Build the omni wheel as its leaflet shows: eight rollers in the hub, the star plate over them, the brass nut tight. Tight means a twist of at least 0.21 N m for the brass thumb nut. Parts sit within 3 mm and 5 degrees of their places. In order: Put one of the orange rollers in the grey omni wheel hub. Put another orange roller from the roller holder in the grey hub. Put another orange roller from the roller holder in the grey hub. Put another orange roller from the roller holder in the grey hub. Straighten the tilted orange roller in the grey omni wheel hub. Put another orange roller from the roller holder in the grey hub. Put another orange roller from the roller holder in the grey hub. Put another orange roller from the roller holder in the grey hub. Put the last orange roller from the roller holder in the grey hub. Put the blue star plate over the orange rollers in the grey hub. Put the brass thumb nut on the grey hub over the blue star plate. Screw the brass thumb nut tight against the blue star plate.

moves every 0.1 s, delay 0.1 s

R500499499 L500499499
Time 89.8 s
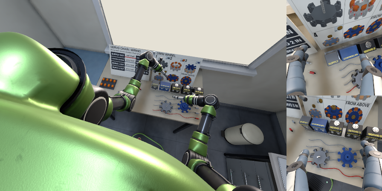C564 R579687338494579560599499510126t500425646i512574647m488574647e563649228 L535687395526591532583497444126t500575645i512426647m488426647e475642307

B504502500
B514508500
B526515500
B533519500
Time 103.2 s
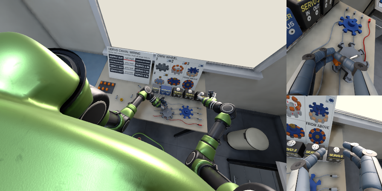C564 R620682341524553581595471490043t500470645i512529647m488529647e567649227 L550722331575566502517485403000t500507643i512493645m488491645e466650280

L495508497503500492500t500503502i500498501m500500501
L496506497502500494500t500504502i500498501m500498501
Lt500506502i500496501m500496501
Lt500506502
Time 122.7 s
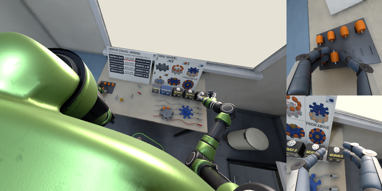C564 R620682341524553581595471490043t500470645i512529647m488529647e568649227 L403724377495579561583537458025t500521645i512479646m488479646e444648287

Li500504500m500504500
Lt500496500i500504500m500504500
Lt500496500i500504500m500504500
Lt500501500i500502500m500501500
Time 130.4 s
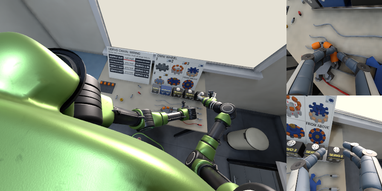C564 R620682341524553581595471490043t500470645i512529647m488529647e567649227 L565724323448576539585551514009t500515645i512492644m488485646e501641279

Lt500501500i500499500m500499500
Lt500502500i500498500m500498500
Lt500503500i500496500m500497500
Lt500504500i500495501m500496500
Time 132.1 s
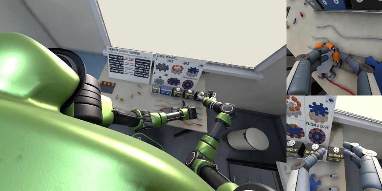C564 R620682341524553581595472490043t500470645i512529647m488529647e567649227 L564719323450577540586549514026t500522645i512479646m488479647e494644277

L442473516499514503500
L427484521497518508500
L418494525494520511500
L415499526493520512500
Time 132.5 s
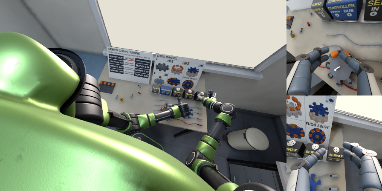C564 R620682341524553581595472490043t500470645i512529647m488529647e567649227 L550711327455576546587550503026t500522645i512479646m488479647e479649275

L415500526492519510500
L415500525492517509500
L415499524492515506500
L415499525492513504500
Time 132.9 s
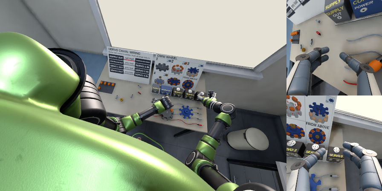C564 R620682341524553581595472490043t500470645i512529647m488529647e568649227 L520711337457576549578559478026t500522645i512479646m488479647e456651266

L415499525492510502500
L415499525493507500500
L415499525495505497500
L415499525497503495500
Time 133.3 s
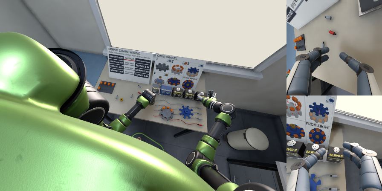C564 R620682341524553581595471490043t500470645i512529647m488529647e568649227 L497710344460579547574558465026t500522645i512479646m488479647e451650258

L415499525499502493500
L415500525501501493500
L414500525503500492500
L414500525506500491500
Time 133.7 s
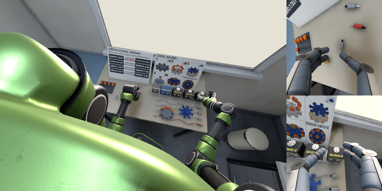C564 R620682341524553581595471490043t500470645i512529647m488529647e568649228 L470710352468583546577551461026t500522645i512479646m488479647e456649250

L413500525509501491500
L413500525511503491500
L413500525513505492500
L412500525515507492500
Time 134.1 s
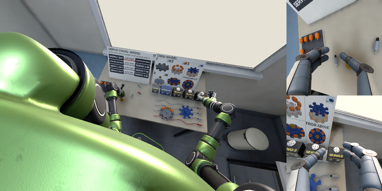C564 R620682341524553581595471490043t500470645i512529647m488529647e568649227 L440711362479582554582545463026t500522645i512479646m488479647e464651258

L412501524517508492500
L413502524518510492500
L417507522517510491500
L424512520514510490500
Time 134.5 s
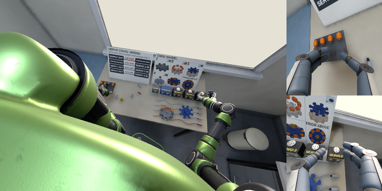C564 R620682341524553581595471490043t500470645i512529647m488529647e568649227 L416711369491573568582543464026t500522645i512479646m488479647e459651270

L439515516510508489500
L455514512507506490500
L474509506
hold
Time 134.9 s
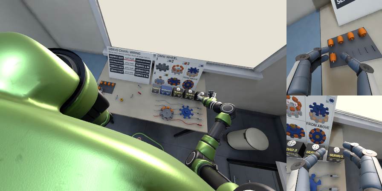C564 R620682341524553581595471490043t500470645i512529647m488529647e568649227 L396715375507563577584539461026t500522645i512479646m488479647e440647286

L497501499500500499500
hold
L500499499
hold
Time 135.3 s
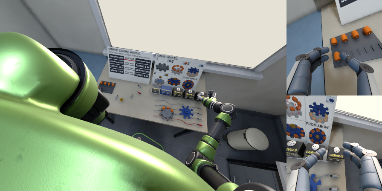C564 R620682341524553581595471490043t500470645i512529647m488529647e568649227 L392717376509562578584537461026t500522645i512479646m488479647e435646289

L500501500
L501506502499499500500
L503512505499498500500
L503517506499497500500
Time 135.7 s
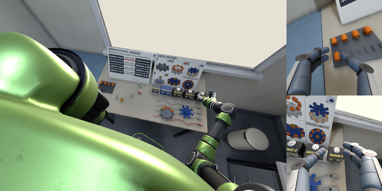C564 R620682341524553581595471490043t500470645i512529647m488529647e568649227 L392717376509562578584537461026t500522645i512479646m488479647e435645289

L503517505
L502514503
L501508501
L501504500
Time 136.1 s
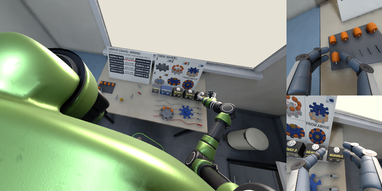C564 R620682341524553581595471490043t500470645i512529647m488529647e568649227 L393723378507563577585536463026t500522645i512479646m488479647e433644292

hold
hold
hold
hold
hold
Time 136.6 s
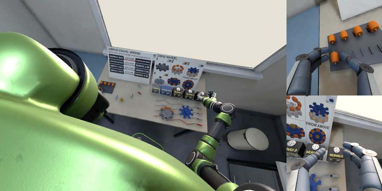C564 R620682341524553581595471490043t500470645i512529647m488529647e568649227 L393724379507563577585536463026t500522645i512479646m488479647e433644292

hold
L501498498
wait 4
Lt500496500i500505500m500505500
hold
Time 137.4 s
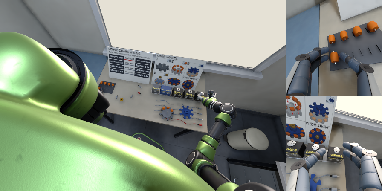C564 R620682341524553581595471490043t500470645i512529647m488529647e568649227 L393724379507563577585536463026t500522645i512479646m488479647e433644292

hold
Lt500496500i500505500m500505500
Lt500496500i500505500m500505500
hold
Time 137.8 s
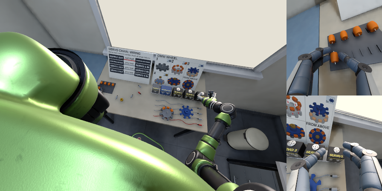C564 R620682341524553581595471490043t500470645i512529647m488529647e568649227 L393724379507563577585536463017t500518645i512484646m488484647e433644292

Lt500499499i500501499m500502499
Lt500496498i500502499m500505498
Lt500493497i500504498m500507497
Lt500492497i500505498m500508497
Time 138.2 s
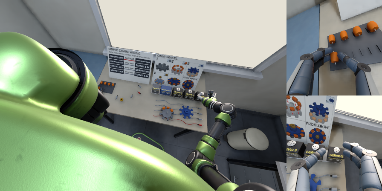C564 R620682341524553581595471490043t500470645i512529647m488529647e568649227 L393724379507563577585536463012t500516645i512488646m488485647e433644292

Lm500509497
hold
hold
hold
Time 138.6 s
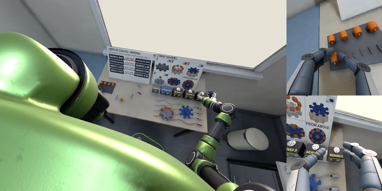C564 R620682341524553581595471490043t500470645i512529647m488529647e568649227 L393724379507563577585536463009t500514644i512492644m488485647e433644292

L501496499i500501500
L502491499
L506481499
L513468498
L529462498500500501500
